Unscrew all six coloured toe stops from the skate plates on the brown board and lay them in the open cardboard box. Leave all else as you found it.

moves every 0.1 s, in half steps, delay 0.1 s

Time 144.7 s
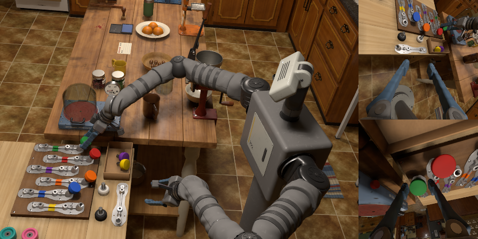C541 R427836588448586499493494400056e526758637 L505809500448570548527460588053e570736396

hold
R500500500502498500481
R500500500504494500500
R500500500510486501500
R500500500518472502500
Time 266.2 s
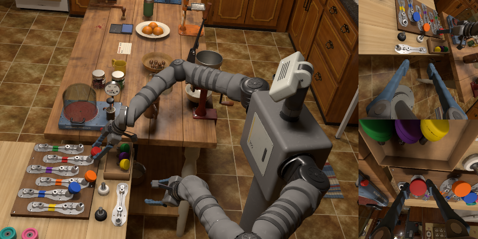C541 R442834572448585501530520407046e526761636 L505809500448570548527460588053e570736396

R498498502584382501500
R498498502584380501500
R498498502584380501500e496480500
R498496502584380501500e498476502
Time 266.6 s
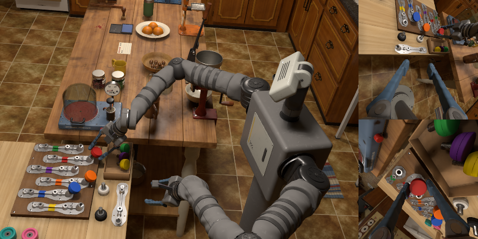C541 R442834572445583505577553465046e525759635 L505809500448570548527460588053e570736396

R498496502584380501500e500476504
R498496502584380503500e501478506
R498494502584380503500
R498494502584380503500
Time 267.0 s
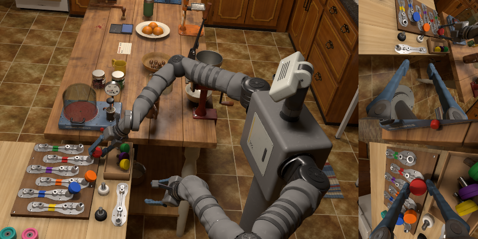C541 R442834572441580505572550549046e525755635 L505809500448570548527460588053e570736396

R498494500584380503500
R498492500584380503500
R498492500582380503500e503466506
R500492500582380503500
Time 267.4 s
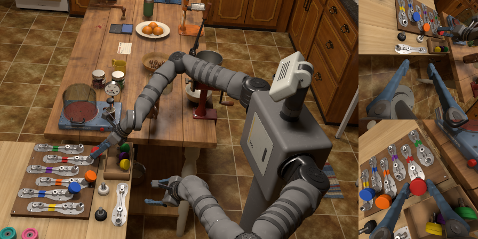C541 R442834572438579501517512598046e526751636 L505809500448570548527460588053e570736396

R500492498582380503500
R500492498582380501500
R500492498582380501500
R500492498582378501500
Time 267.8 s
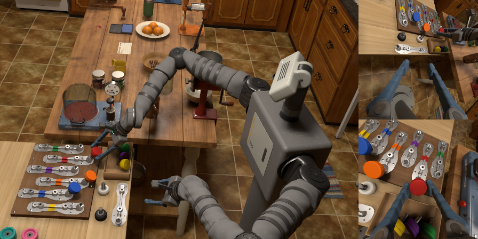C541 R442834572439579496451466580046e525745636 L505809500448570548527460588053e570736396

R502492498568400502500
R502492498542436500500
hold
hold
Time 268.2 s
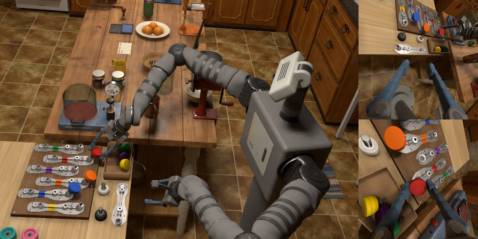C541 R442834572442581493420444521046e525740634 L505809500448570548527460588053e570736396

hold
hold
R502492498498502500510
R502492498492512499500
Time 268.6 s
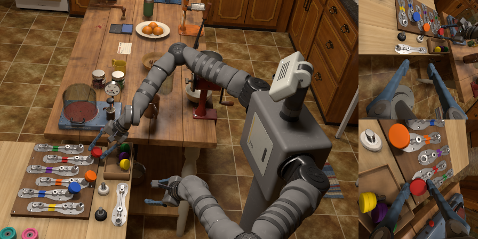C541 R442834572442581493419443516046e525740634 L505809500448570548527460588053e570736396

R500494498468546499500
R502502502444582497500e501520506
R502508504426608495500
R500504502420620497500
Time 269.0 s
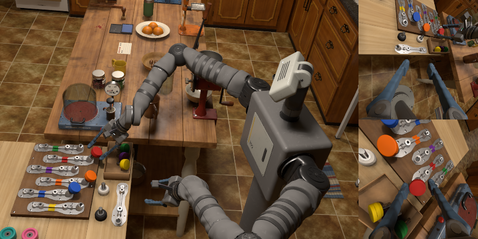C541 R442833572440580494429451550056e525741635 L505809500448570548527460588053e570736396

R500504500416622497500
R500504502416624497500
R500504502414622496500
R500502502414622496500e500526500
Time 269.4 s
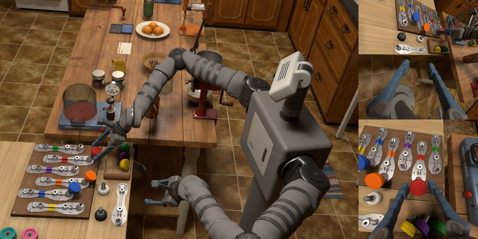C541 R442834572440580498485490598056e525747635 L505809500448570548527460588053e570736396

R500502502414622496500
R498502500414622498500
R500502500414624498500
R500502500414624498500
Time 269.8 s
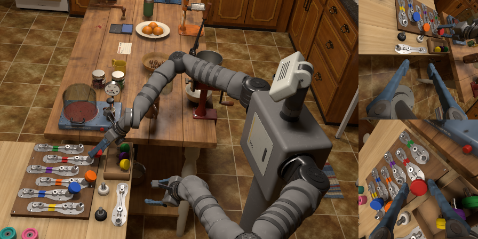C541 R442834572441581501552537577056e525751636 L505809500448570548527460588053e570736396

R500500500414624498500e502520500
R500502502416622499500e502518500
R500502502416622499500e502518500
R500502500416624499500e502518500
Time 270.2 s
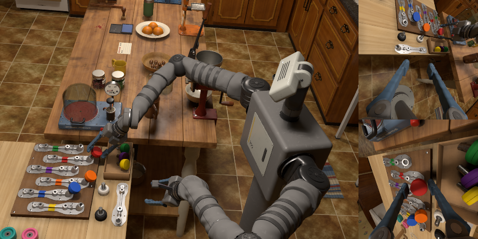C541 R442834573443582502582557500056e526755636 L505809500448570548527460588053e570736396

R500500500416624499500
R500500498416624499500
R502500498416624497500
R502500500416624495500
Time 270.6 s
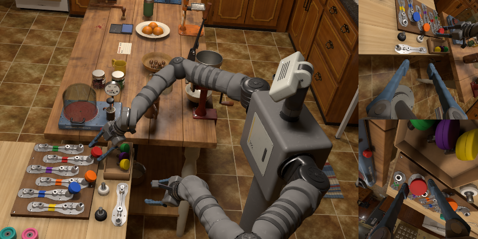C541 R442834572445584502553536423056e526759636 L505809500448570548527460588053e570736396

R500500500414622494500e507512507
R500500500418616495500
R500500500442582497500
R500500498468544499500
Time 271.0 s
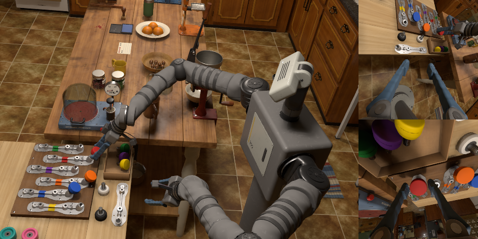C541 R442834572448585498488491401056e527762637 L505809500448570548527460588053e570736396

hold
hold
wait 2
R500500500502498500481
R500500500504496500500
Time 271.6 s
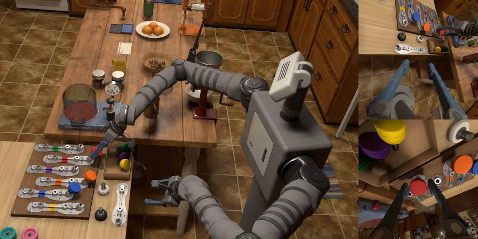C541 R442834572448585497476482405056e528762638 L505809500448570548527460588053e570736396

R500500500510486499500
R500500500520472500500
R500500500542442500500
R500500500562412501500
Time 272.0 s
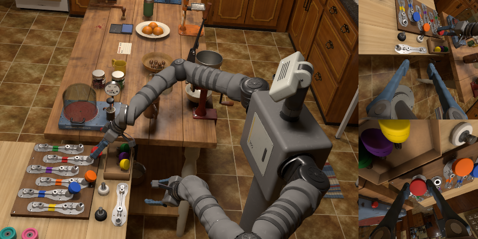C541 R442834572448585498483487402046e528762637 L505809500448570548527460588053e570736396

R500500500576392501500
R500498502582384501500e489480487
R500498502584382501500e491478489
R500498502584380501500e493478493
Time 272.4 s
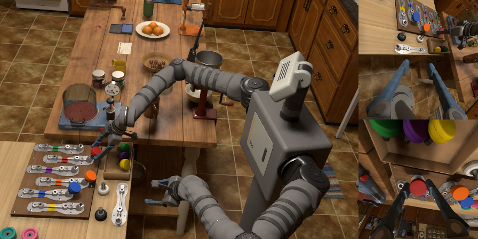C541 R442834572448585502538525411046e526760635 L505809500448570548527460588053e570736396

R498498502584380501500e494482495
R498496502584380501500e496482498
R498496502584380501500e498482502
R498496502584380501500e500480504
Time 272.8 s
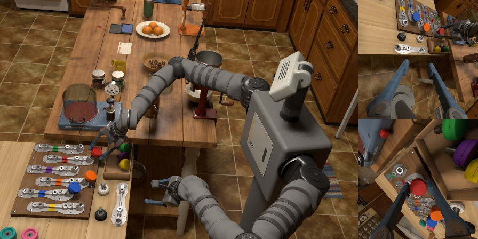C541 R442834572444583505580555476046e525757634 L505809500448570548527460588053e570736396

R498494502584380503500e501478506
R498494502584380503500
R498494502584380503500
R498492500582380503500
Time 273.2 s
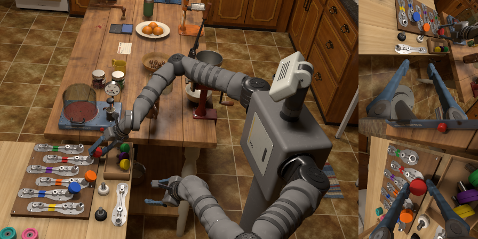C541 R442834572440580504567547558046e525753635 L505809500448570548527460588053e570736396

R500492500582380503500
R500492500582380503500e503466506
R500492500582380503500
R500492498582380501500
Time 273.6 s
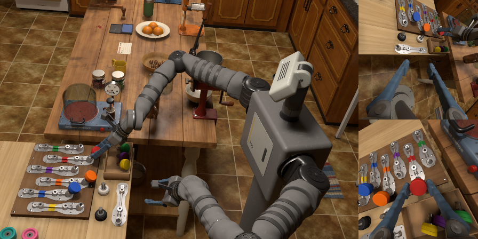C541 R442834572438578500508506599046e525750636 L505809500448570548527460588053e570736396

R500492498582380501500
R502492498582380501500
R502492498582378501500
R502492498578384501500
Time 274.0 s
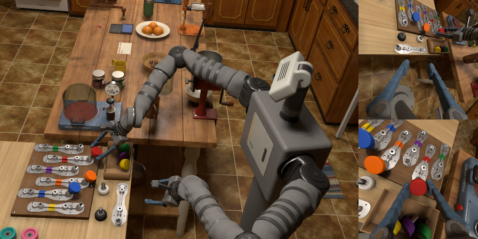C541 R442834572439579496444461573046e525743635 L505809500448570548527460588053e570736396

R502492498556418501500
R502492498530456501500
hold
hold
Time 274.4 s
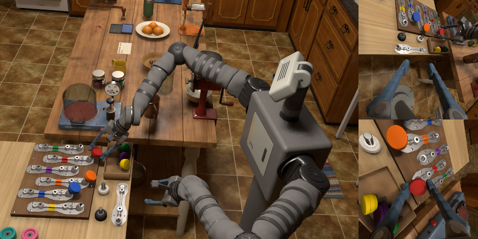C541 R442834572442581493420444519046e524739633 L505809500448570548527460588053e570736396

hold
hold
R502492498498502500510
R502492498492510499500
R502492498472542500500
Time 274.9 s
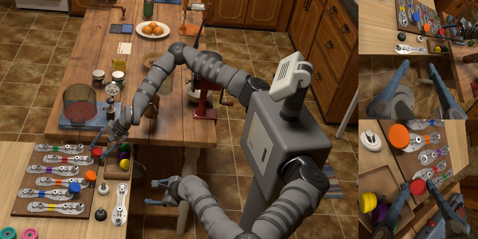C541 R442834572442581493419444517046e524738633 L505809500448570548527460588053e570736396

R500494498450576498500e507534515
R502506504434600494500e505546514
R500508504426610495500
R500504504424612497500
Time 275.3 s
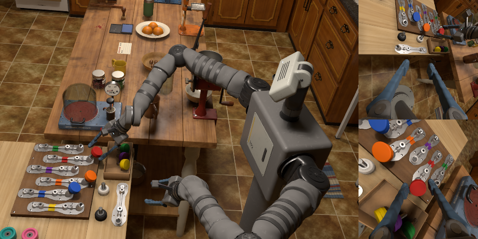C541 R442833572441580496436456563056e525742635 L505809500448570548527460588053e570736396

R500504502424612497500
R498504502422612497500
R500504502422612497500
R500504502422612497500e500522500
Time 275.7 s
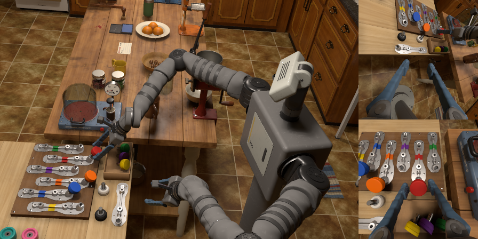C541 R442834572440580499492496600056e525749636 L505809500448570548527460588053e570736396

R500502502422612499500
R500500500422614501500
R500500500424614501500
R500500500424614501500
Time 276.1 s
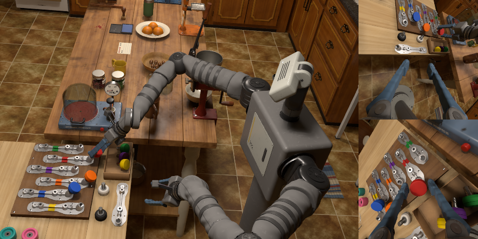C541 R442834572441581501553538575056e526753636 L505809500448570548527460588053e570736396

R500500500424614501500e497518494
R500502500426614499500e497514492
R500500502430608500500e495512492
R500502500450578500500
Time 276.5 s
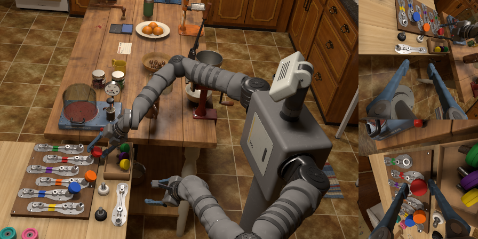C541 R442834572442582504582557506056e525756635 L505809500448570548527460588053e570736396

hold
R500500500
R500500500498504500500
hold
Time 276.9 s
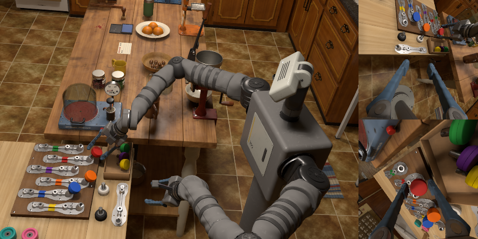C541 R442834573444583506579556475056e525757635 L505809500448570548527460588053e570736396

hold
hold
R500500500502498500481
R500500500504494500500
R500500500510486499500
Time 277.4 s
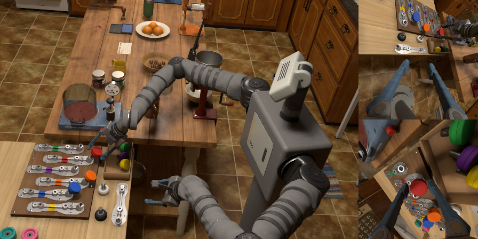C541 R442834573444583506579556475056e525757634 L505809500448570548527460588053e570736396

R500500500518472500500
R500498500538446499500
R498496502556422503500
R498496500568404502500
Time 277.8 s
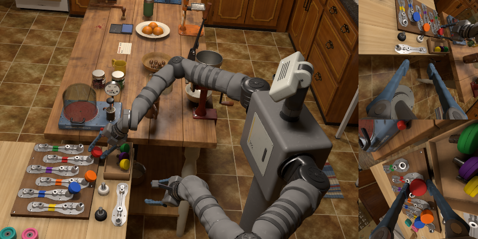C541 R442834572443582506582557500046e525757634 L505809500448570548527460588053e570736396

R498494500572398502500
R500494500572394502500e503476506
R500492500574394503500
R500492500574394503500
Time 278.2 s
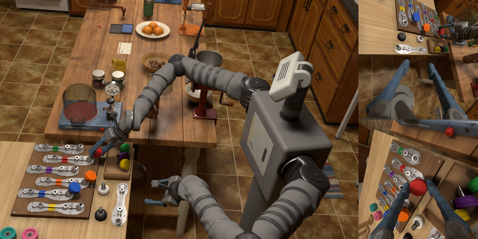C541 R442834572440580504561543566046e525755635 L505809500448570548527460588053e570736396

R502490500574394503500
R502490500574394503500
R502490498570400502500
R502494498548428502500
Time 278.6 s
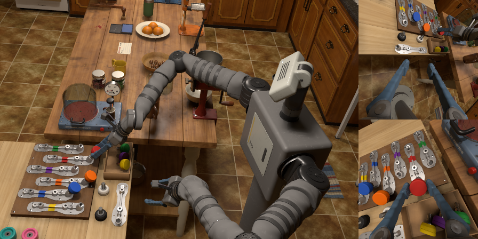C541 R442833572437578500507505600046e526751636 L505809500448570548527460588053e570736396

R502504498526462498500
R502502500
hold
hold
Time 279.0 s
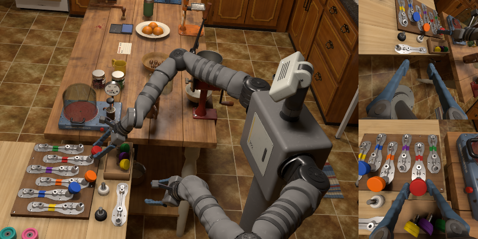C541 R442833572438578498483489598046e526749637 L505809500448570548527460588053e570736396

R500500500
R508494499500504500500
R521482494498512496500e498482496
R535476489495532492500e486474479
R542478484491560485500
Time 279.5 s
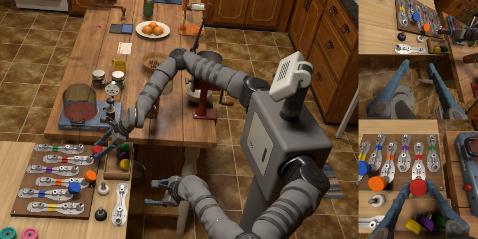C541 R444831572438579500487490599046e526748637 L505809500448570548527460588053e570736396

R544486480490582481500
R542490478492594481500
R540492477495600486500
R540494479499602492500e451466373
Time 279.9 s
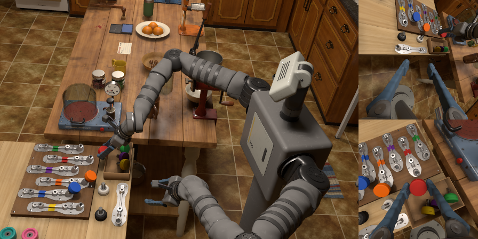C541 R451829569451585520531495595046e520743627 L505809500448570548527460588053e570736396

R540496479504604498500e458466366
R538494479508602503500e464470360
R540494479511602507500e472478357
R540494477517602512500e480494360
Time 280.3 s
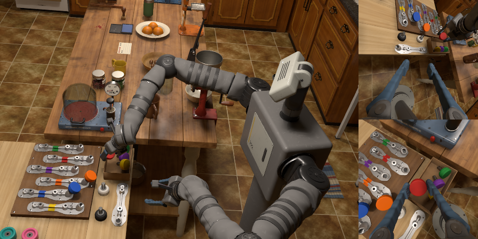C541 R458829565472585545578494562046e513738606 L505809500448570548527460588053e570736396

R542494476521596516500e488512368
R543494472523586518500e492532387
R534494475521564516500e497536417
R522496484513538509500
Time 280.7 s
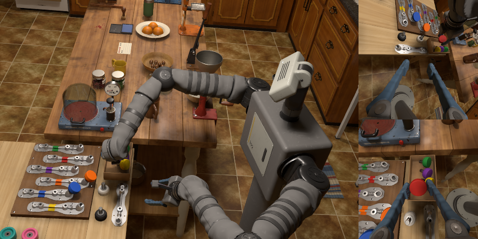C541 R465827561494577563599498512046e510739584 L505809500448570548527460588053e570736396

hold
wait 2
R500500500
R500502500
R500510500
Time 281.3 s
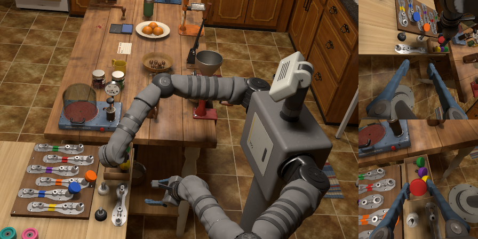C541 R466827560499574567600501500046e510742578 L505809500448570548527460588053e570736396

R500522500
R500534500500500502500
R500544500
R500548500498500502500
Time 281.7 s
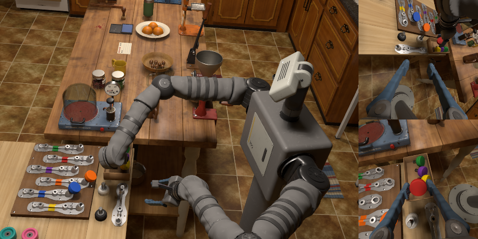C541 R466830560499574567600501500046e510744578 L505809500448570548527460588053e570736396

R500548500
R500544500
R500538500
R500530500
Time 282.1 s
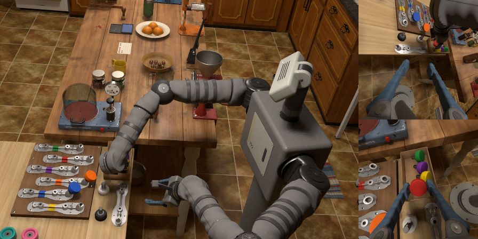C541 R466838560499575566600501500046e510750577 L505809500448570548527460588053e570736396

R500522500
hold
hold
hold
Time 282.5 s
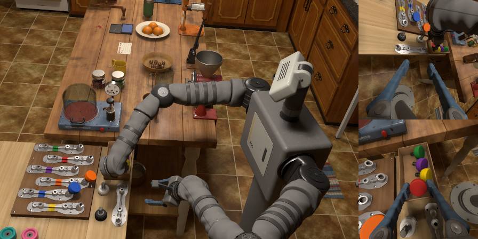C541 R466843560499575566600501500046e510753576 L505809500448570548527460588053e570736396

hold
R500500500500500500510
R500500500500500500508
hold
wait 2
